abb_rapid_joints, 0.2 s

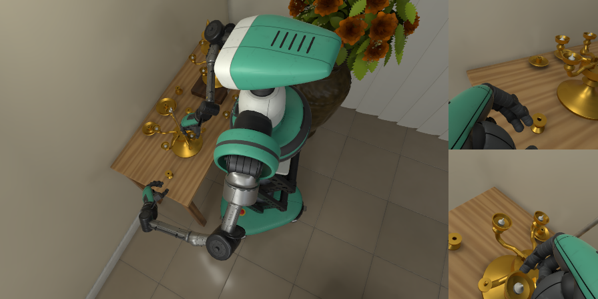R joints 75 35 -109 131 22 -83 114, 331 -13 927, 1 15 -99, 100 -7 0, 24, tips 15 19 124, 15 72 125, 6 45 64, -10 41 58, -22 42 52. L joints 3 47 -14 85 104 -59 -30, 404 241 859, -27 -61 -75, -89 46 -5, 24, tips 14 -27 124, 24 -66 125, 7 -66 125, -10 -40 66, -22 -40 60. Torso joints 358. Base. Camera -61 537 2022, 18 -41 -89, -97 -23 -9
T_ROB_R: MoveAbsJ [74.6,35.5,-109.0,130.9,21.8,-83.0,114.3], vmax, fine, tool0;
T_ROB_R: g_MoveTo 23.9;
T_ROB_R: Set_thumb [15.1,19.1,124.0];
T_ROB_R: Set_index [15.3,71.6,125.4];
T_ROB_R: Set_middle [6.4,44.5,64.4];
T_ROB_R: Set_ring [-10.4,41.4,57.7];
T_ROB_R: Set_little [-21.6,41.5,52.2];
T_ROB_L: MoveAbsJ [3.2,47.0,-14.3,85.4,103.8,-59.4,-30.0], vmax, fine, tool0;
T_ROB_L: g_MoveTo 23.7;
T_ROB_L: Set_thumb [14.4,-27.3,124.2];
T_ROB_L: Set_index [23.7,-65.8,125.4];
T_ROB_L: Set_middle [6.5,-66.2,125.1];
T_ROB_L: Set_ring [-9.7,-39.8,65.8];
T_ROB_L: Set_little [-21.8,-39.6,59.5];
Set_torso [358.1];
Set_base [0.0,0.0,0.0];

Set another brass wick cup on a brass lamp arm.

T_ROB_R: MoveAbsJ [74.3,36.0,-109.2,130.7,20.6,-81.5,114.5], vmax, fine, tool0;
T_ROB_R: g_MoveTo 9.0;
T_ROB_R: Set_thumb [16.1,26.4,123.1];
T_ROB_R: Set_index [16.0,64.7,124.3];
T_ROB_R: Set_middle [6.4,44.6,64.4];
T_ROB_R: Set_ring [-10.6,41.6,57.6];
T_ROB_R: Set_little [-20.9,40.8,52.7];
T_ROB_L: g_MoveTo 24.1;
T_ROB_L: Set_thumb [14.5,-27.2,124.2];
T_ROB_L: Set_index [24.1,-66.7,125.2];
T_ROB_L: Set_little [-21.7,-39.6,59.6];
Set_base [0.0,-0.1,0.0];
